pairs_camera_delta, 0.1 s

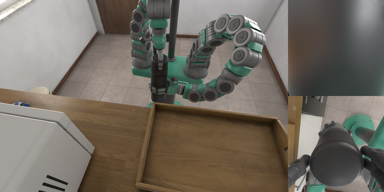R 72 -172 749, 7 61 79, -9 -78 62, 83, tips 0 -50 145, 12 48 147, -12 50 147. L 53 -77 891, -92 -27 29, 39 -74 56, 52, tips 0 39 143, 12 -30 145, -12 -31 145. Camera 663, -7 -62 -78

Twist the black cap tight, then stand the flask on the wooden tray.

R: position x=+0 y=+0 z=-1 rotation rx=+0.1 ry=+0.3 rz=+0.4 grip=+5 thumb thumb_x=+0 thumb_y=-5 thumb_z=+0 index index_x=+0 index_y=+6 index_z=+0 middle middle_x=+0 middle_y=+5 middle_z=+0 | L: position x=+0 y=-2 z=-1 rotation rx=-0.1 ry=+0.7 rz=-0.8 grip=-15 thumb thumb_x=+0 thumb_y=-31 thumb_z=-7 index index_x=+0 index_y=+21 index_z=-4 middle middle_x=+0 middle_y=+21 middle_z=-5
